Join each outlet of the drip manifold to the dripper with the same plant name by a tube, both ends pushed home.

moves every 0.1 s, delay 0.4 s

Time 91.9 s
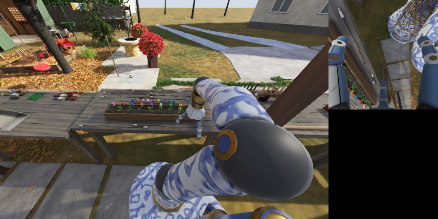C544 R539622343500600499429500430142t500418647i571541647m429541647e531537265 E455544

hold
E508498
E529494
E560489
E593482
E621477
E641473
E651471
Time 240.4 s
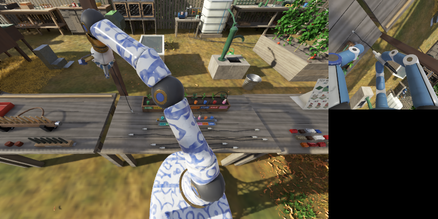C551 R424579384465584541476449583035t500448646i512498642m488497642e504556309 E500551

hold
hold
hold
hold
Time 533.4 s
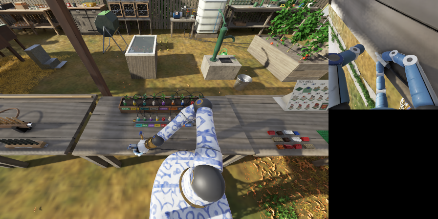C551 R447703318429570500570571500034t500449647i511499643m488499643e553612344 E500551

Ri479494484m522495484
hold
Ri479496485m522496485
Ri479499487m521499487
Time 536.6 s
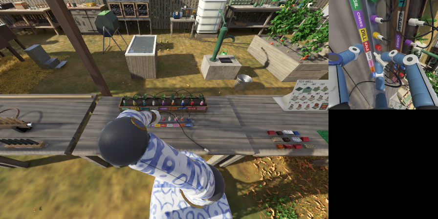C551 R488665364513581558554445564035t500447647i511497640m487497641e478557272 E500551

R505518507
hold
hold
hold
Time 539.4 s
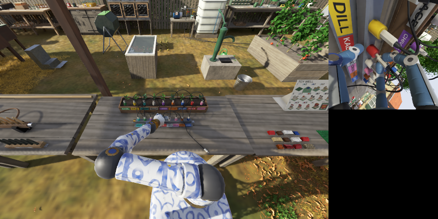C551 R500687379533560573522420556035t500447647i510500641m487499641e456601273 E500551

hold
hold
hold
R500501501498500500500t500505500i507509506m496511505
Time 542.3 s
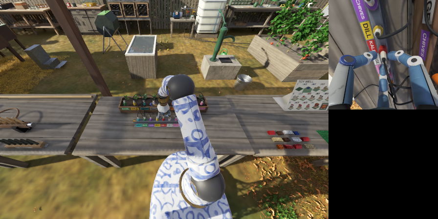C551 R500682379500600500567500574027t500477646i517510647m481511646e515563322 E500551

Rt500504500m504497500
Rt500504500i498499500m504497500
R500501499t500504501i501500500m501500500
Rt500504500m500501499
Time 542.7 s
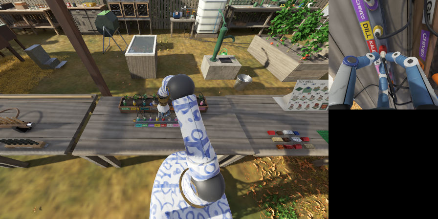C551 R500682379500600500567500574015t500483646i511506646m486508647e515563322 E500551

R499502499t500505500
R499503499t500502500i499500500m501499500
R500504499t500505497i492495495m509495496
R500505499i491495495m509494496
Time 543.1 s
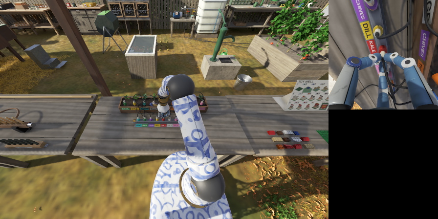C551 R500682379500600500567500574008t500488646i509505647m488506647e515563322 E500551

R500507499
R500508500i492497497
R500509500m508497497
R500511500
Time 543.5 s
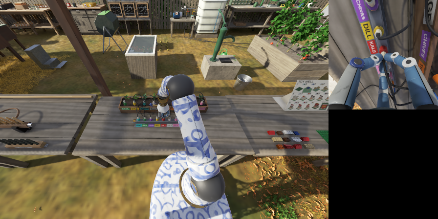C551 R499683379500600501567500574007t500490647i509505647m488507647e515563323 E500551

R500512499
R500513499
R500513499
hold
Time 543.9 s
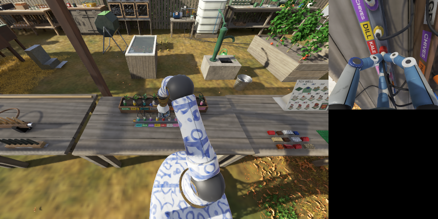C551 R499684379500600501567499574006t500490646i509504646m489506646e514563323 E500551

hold
hold
hold
hold
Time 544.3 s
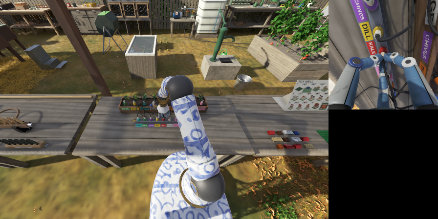C551 R499685379500600501567499574006t500490646i509504646m489506646e514564324 E500551

R500507499t500502499i496498498m504498498
R500505499t500499500i499500500m501500500
R500503499i501500500m499500500
R500499499t500498500i501501500m499501500
R500492499t500498500i502501500m498501500
R500483499t500497500i502501500m497501500
R500472499t500497500i503502500m498501500
R503466498499498500500t500497500i503502500m499500500
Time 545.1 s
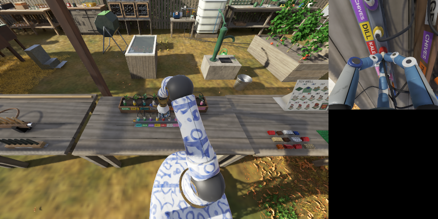C551 R499684379500600501567499574008t500489646i510505646m488507646e514564323 E500551

R515468490494490500500i502502500
R529472481488482500500t500498501
R537479476485478499500
R538485474485476499500
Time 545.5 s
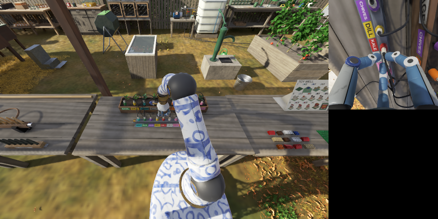C551 R499677378500600501567500574013t500486646i512506646m486508646e515560320 E500551

R539490473484475499500
R540493472483475499500m500500501
R542497471483475499500
R542500471484476500500i500501500
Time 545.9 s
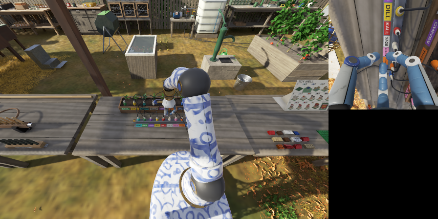C551 R509665371501599487549511587017t500484646i514507646m485508646e523553316 E500551

R542501470484476499500
R542502470484475499500
R542505469484475499500
R543511469484475499500
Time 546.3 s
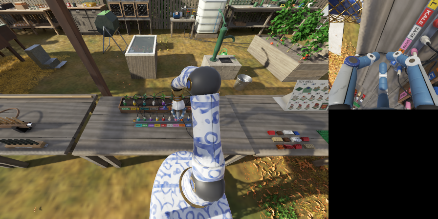C551 R529662357512593465510534594017t500483647i514508646m485508647e531552316 E500551

R543520469485476499500
R543529469485477499500
R541535469487479499500
R536538473489482499500
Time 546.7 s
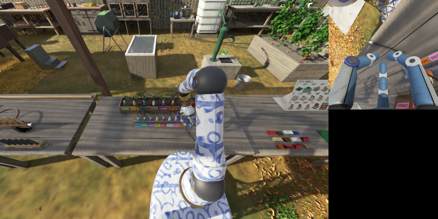C551 R547663344527583452478554581017t500483647i514508646m485508647e535552317 E500551

R524534480493489499500
R512528489
R504517495
hold
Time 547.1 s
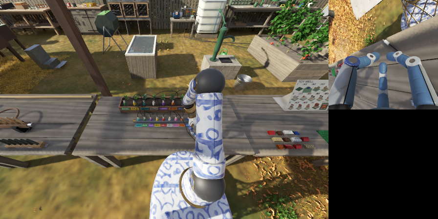C551 R565675331544573448456568558017t500483647i514508646m485508647e538557322 E500551

hold
hold
R505507495
R509515489
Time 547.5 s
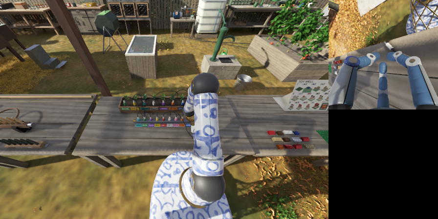C551 R570685326547570447453571552017t500483647i514508646m485508647e538565328 E500551

R513522484500501500500
R514525482
R513525484501501500500
R510523488
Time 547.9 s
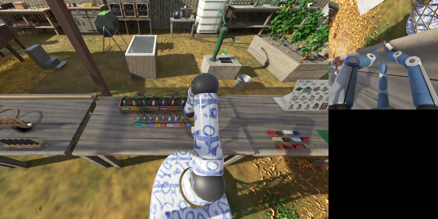C551 R572687325548570447453571552017t500483647i514508646m485508647e538566329 E500551

R506519493
R502515497
R500511499500500500500
R500507500
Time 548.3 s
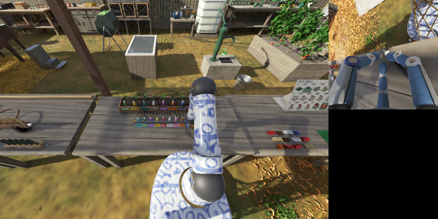C551 R577697318547571447454571553017t500483647i514508646m485508647e540573334 E500551

Ri501503502m500504501
R501504499i501505502
Ri501506503
Ri502507503m499507502
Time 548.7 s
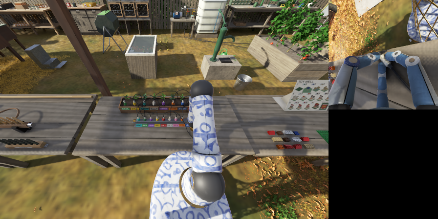C551 R578703317547571447454571553015t500483647i514505645m485504646e540578337 E500551

Rt500488500i489498498m512498497
Rt500471501i479492486m521493487
Rt500471500
Rt500475499i481496487m519497488
Ri482500490
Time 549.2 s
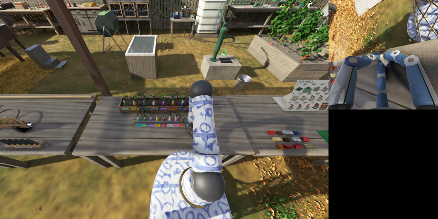C551 R578703317547571447454571554014t500483647i513503645m486503645e540579337 E500551

Rm519500490
hold
Ri483501491
hold
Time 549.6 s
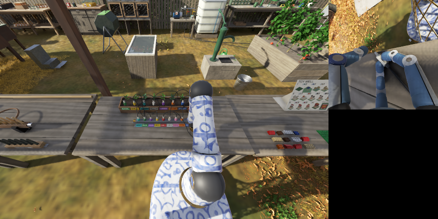C551 R578704316547571447454571554031t500454647i511498642m487498643e540579337 E500551

hold
R500485500
R500468502501500501500
R499456511505501504500
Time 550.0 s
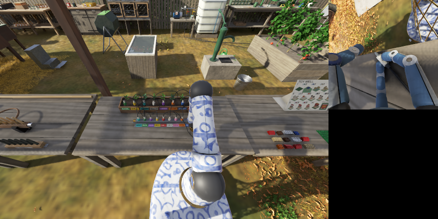C551 R578704317547571447454571554035t500447646i511499642m487499644e540579337 E500551

R498451521510502507500
R497451530515503510500
R496453536518504512500
R497454539519504512500
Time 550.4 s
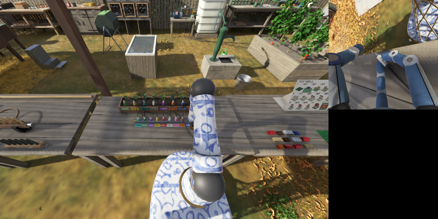C551 R578697317546571448453570554035t500447646i511499642m487500644e541573334 E500551

R497456540519503512500
R496466543521503514500
R495476547522504515500
R495487550523504515500
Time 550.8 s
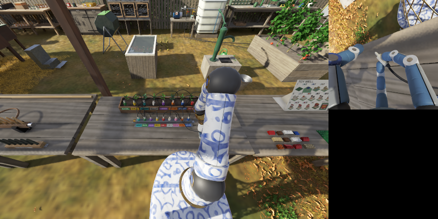C551 R577680327536584460448554566035t500447646i511499642m487500644e547551315 E500551

R495496552524504515500
R495500552524504515500
R495501552524504516500
R495501552524504516500
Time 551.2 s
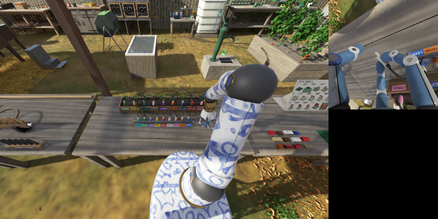C551 R574663349514598490445516582035t500447646i511499642m487500644e552542301 E500551

R495499553525504515500
R494496555525504515500
R494495555524504515500
R494502553521504514500
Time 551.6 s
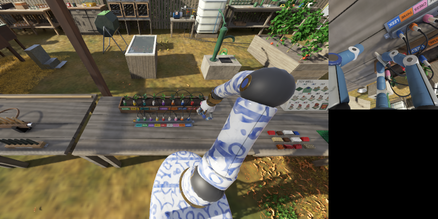C551 R571661369495598519449481584035t500447646i511499642m487500644e563544300 E500551

R493511548518503512500
R494520532512502508500
R495524515
R496517504
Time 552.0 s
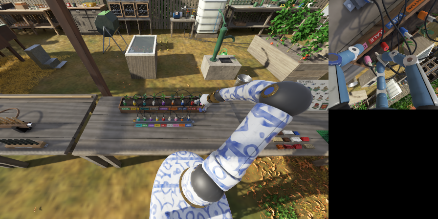C551 R567659396476580555464440571035t500447646i511499642m487500644e583556301 E500551

hold
hold
R500501500
hold
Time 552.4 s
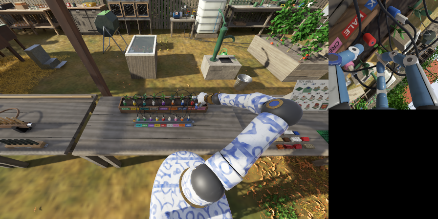C551 R565665411470566568473425561035t500447646i511499642m487500644e598575305 E500551

R498502499
R496504497501500501500
R495505496502499501500
R496505496
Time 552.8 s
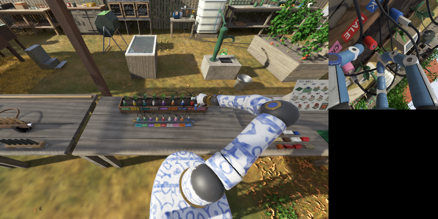C551 R565667411469566569474425560035t500447646i511499642m487500644e599577305 E500551

R497504499501500500500
R499504501
R500505502
R501505502
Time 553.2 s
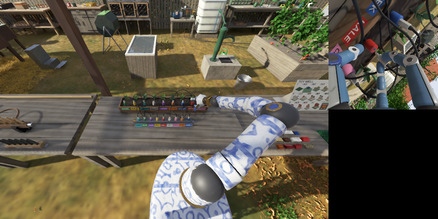C551 R564668411469565569474424560035t500447646i511499642m487500644e601579305 E500551

R500504501
R500505499
R500506498
R500506499
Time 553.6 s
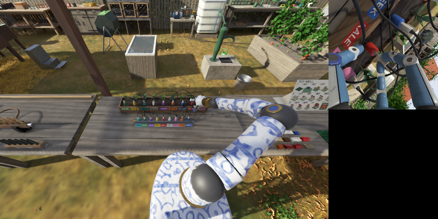C551 R563670410468564570474423559035t500447646i511499642m487500644e602581305 E500551

R500507499
R501507500
R500504500
R500503501t500496501
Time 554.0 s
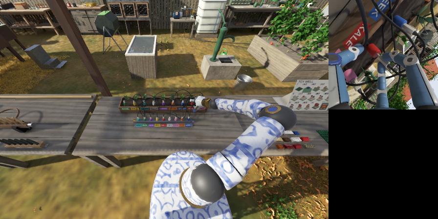C551 R563672411468564570474423558035t500447646i511500642m488503644e603583305 E500551

Rt500494501
Rt500493501
Rt500492501
Rt500491501
Rt500502500i505508505m498504502
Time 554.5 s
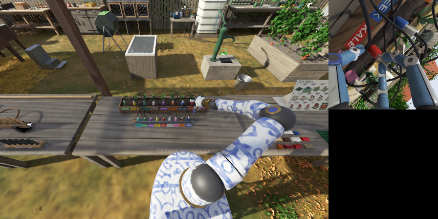C551 R563673410468564570474423558034t500449646i511501642m487505644e603583305 E500551

R500503501499499499500t500508499
R499503501497499498500t500507499
R498500501491497494500t500510500
R499497500484494490500t500512500i501501500
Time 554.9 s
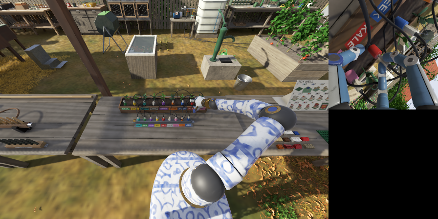C551 R563673410469564570474423559034t500449647i511501642m487504644e603583305 E500551

R498492502477492486500t500512500
R497486503473491483500i499499500
R495481505470490481500t500507500i509505500m490507500
R495482506469490480500m489508499
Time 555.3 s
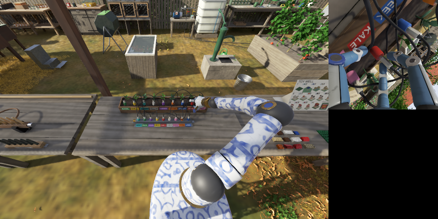C551 R562674410470570565470429563036t500457647i515509647m485508647e596577309 E500551

R495487507474492482500m489508499
R495492506481494486500m496503500
R497496503489497491500
hold
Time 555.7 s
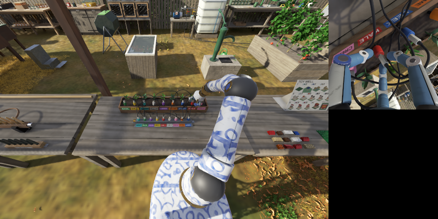C551 R562671410481594530447465577030t500469647i516509647m483509647e564566324 E500551

Rm501499500
Rm502499500
R500500500t500503500i497499500m502498500
R503500499t500505500i495498500m504497500
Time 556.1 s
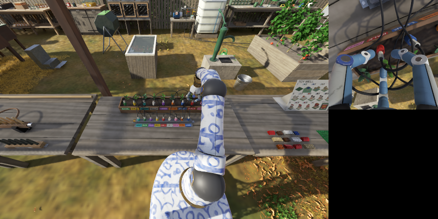C551 R561667411499600501437499577041t500472647i524513647m474515646e551576334 E500551

R505500498t500505500m504497500
R504500498t500505500i496497500m504498500
Rt500505500i496497500m504498500
R500501499t500505500i496497500m504498500
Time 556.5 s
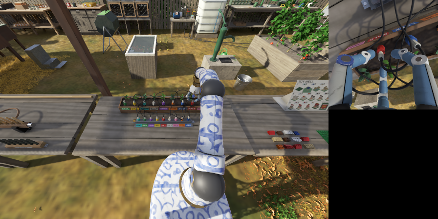C551 R561667411500600500437500577040t500472647i524513647m475514647e550577335 E500551

Rt500505500i495498500m504498500
Rt500505500i495498500m504498500
R500500500t500505500i495498500m504498500
Rt500505500i495497500m504498500
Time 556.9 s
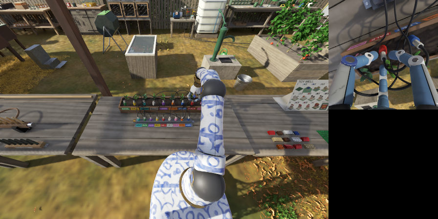C551 R563667411500600500437500577028t500479647i519511647m480512647e551576334 E500551

Rt500505500i495497500m504497500
Rt500505500i495497500m504497500
Rt500505500i495497500m505497500
R501501500t500505500i495497500m503499500
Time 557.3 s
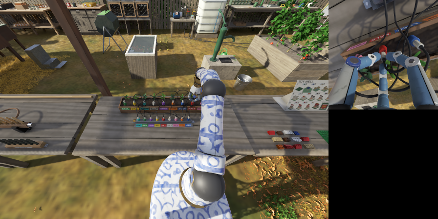C551 R563667410500600500437500577016t500486647i513508647m485509647e551576334 E500551

Rt500501500i498498499m502499499
R501502501t500507496i490494494m510495495
R502504501t500507496i490494494
R502505501
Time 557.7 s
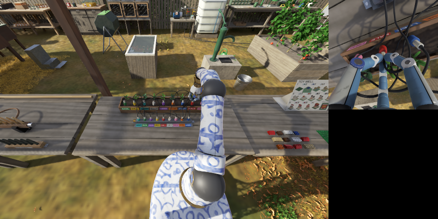C551 R563667410500600500437500577007t500491647i509505647m488507647e551576335 E500551

R501506500
R501507500
R501509500
R501510500
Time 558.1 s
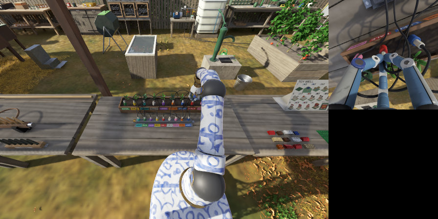C551 R563668411500600501437500577003t500493646i508504647m489506647e551577335 E500551

R501511500
R501513500
R501514500
hold
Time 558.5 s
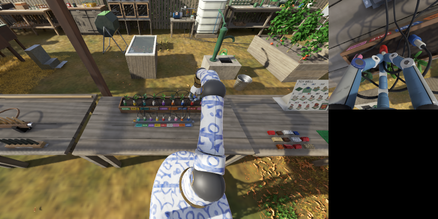C551 R563668411500600501437499577003t500493646i508504647m489506647e552577335 E500551

hold
R501508500t500504498i493497497m507497497
R501506500t500493500i503503499m498502499
R501504500t500481500i515509500m488507500
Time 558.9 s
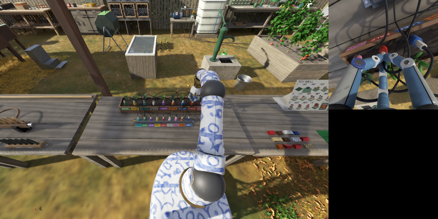C551 R563669411500600501437499577003t500493646i508504647m489506647e552578336 E500551

R501501500t500478500i518511500m485509500
R501491500t500481501i519512501m484510501
R500480500t500491500i510506500m488507500
R500472500t500497500m492505500
R501466499
